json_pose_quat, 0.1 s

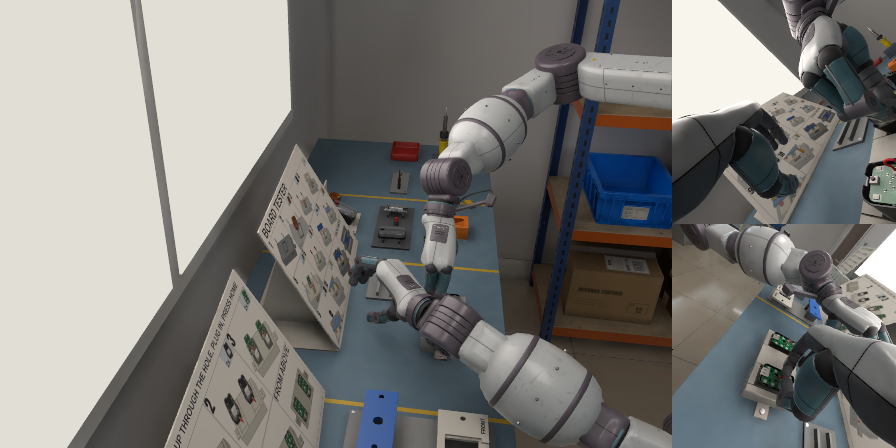R 690 -51 851, 1 0 -100, 12 99 0, 0, tips 24 48 134, 29 66 136, 9 55 79. L 829 30 889, 59 -40 -70, -40 61 -68, 57, tips 21 -19 153, 30 -97 155, 5 -97 154. Base. Camera 709 1095 1660, 15 -86 -49, -99 -17 0
{"right": {"position": [0.690, -0.051, 0.851], "rotation": [0.006, 0.059, 0.998, -0.002], "gripper": 0.000, "thumb": [0.024, 0.048, 0.134], "index": [0.029, 0.066, 0.136], "middle": [0.009, 0.055, 0.079]}, "left": {"position": [0.829, 0.030, 0.889], "rotation": [0.227, -0.315, 0.867, -0.313], "gripper": 0.057, "thumb": [0.021, -0.019, 0.153], "index": [0.030, -0.097, 0.155], "middle": [0.005, -0.097, 0.154]}, "base": [0.000, 0.000, 0.000]}

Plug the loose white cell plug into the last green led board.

{"right": {"position": [0.690, -0.051, 0.848], "rotation": [0.005, 0.060, 0.998, -0.002], "thumb": [0.025, 0.056, 0.129], "index": [0.029, 0.060, 0.132], "middle": [0.009, 0.055, 0.081]}, "left": {"middle": [0.005, -0.097, 0.155]}}
